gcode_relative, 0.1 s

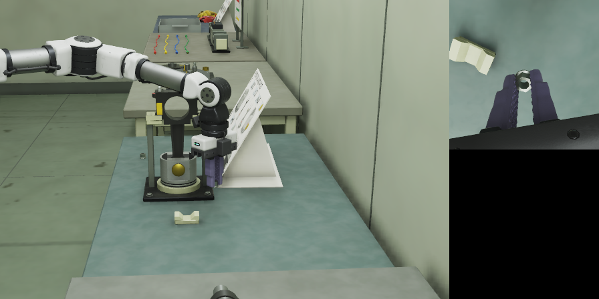R 855 63 95, 0 0 -100, 76 65 0, 15. Base. Camera 778 -1413 641, 7 95 -30, 100 -7 0

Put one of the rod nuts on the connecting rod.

G91 G1 X-1.5 Y5.1 Z14.8 A0.0 B0.0 C-0.5 S0.0
